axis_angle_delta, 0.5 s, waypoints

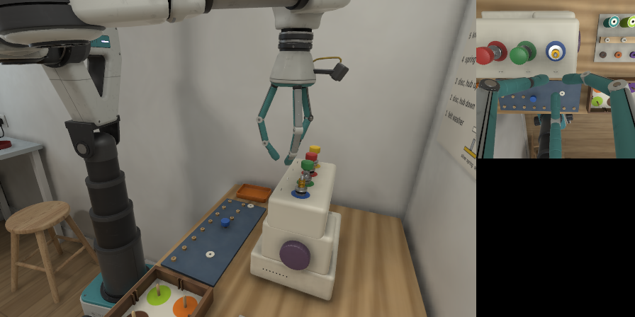R 605 -168 313, -1 1 -100, -66 -75 0, 23, tips 0 -18 200, 16 9 199, -16 9 199. Base. Camera 615 -671 500, -20 91 -36, 98 22 1

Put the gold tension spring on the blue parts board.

position: 3.9 -0.8 -4.0; rotation: -0.73 -0.68 -0.02 0.5; thumb: 0.0 0.1 0.0; index: 0.0 0.0 0.0; middle: 0.0 0.0 0.0
base: 0.0 0.0 0.0
